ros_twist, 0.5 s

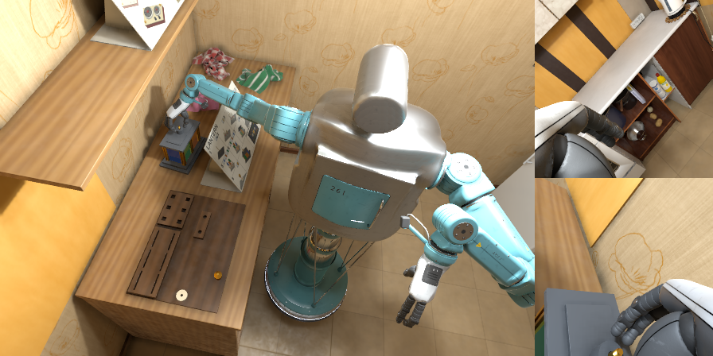R -142 -748 182, 0 0 -100, 73 -69 0, 34, tips 15 22 125, 24 70 126, 7 72 126. L 376 171 473, 0 0 -100, -100 0 0, 96, tips 15 12 123, 21 -106 124, 4 -106 125. Base. Camera 722 -114 1271, -56 -14 -82, -33 94 7

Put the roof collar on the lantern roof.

right_twist: {linear: {x: 0.001, y: -0.002, z: 0.016}, angular: {x: -0.01, y: 0.02, z: 0.00}}
right_gripper: {position: 0.048}
right_thumb: {thumb_x: 0.000, thumb_y: -0.006, thumb_z: 0.000}
right_index: {index_x: -0.002, index_y: 0.011, index_z: 0.000}
right_middle: {middle_x: -0.002, middle_y: -0.007, middle_z: -0.004}
left_twist: {linear: {x: 0.000, y: 0.000, z: 0.000}, angular: {x: 0.00, y: 0.00, z: 0.00}}
left_gripper: {position: 0.096}
left_thumb: {thumb_x: 0.000, thumb_y: 0.000, thumb_z: 0.000}
left_index: {index_x: 0.000, index_y: 0.000, index_z: 0.000}
left_middle: {middle_x: 0.000, middle_y: 0.000, middle_z: 0.000}
cmd_vel: {linear: {x: 0.000, y: 0.000}, angular: {z: 0.000}}
